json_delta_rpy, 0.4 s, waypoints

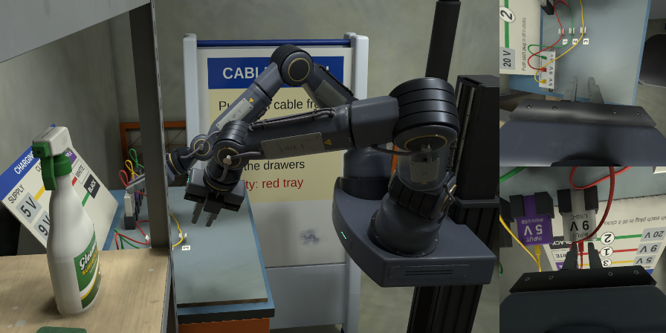R 737 -39 124, 88 5 -46, -6 100 0, 19. L 535 224 170, 31 -38 -87, -95 -6 -31, 20. Base. Camera 476 1046 630, -5 -92 -38, -100 5 0

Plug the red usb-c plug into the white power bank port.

{"right": {"position": {"x": -4.7, "y": -1.8, "z": 3.1}, "rotation": {"roll": 0.1, "pitch": -0.3, "yaw": 0.1}}, "left": {"position": {"x": -0.2, "y": 0.1, "z": 0.1}}, "base": {"forward": -0.8, "left": -0.4, "turn_left": 0.0}}
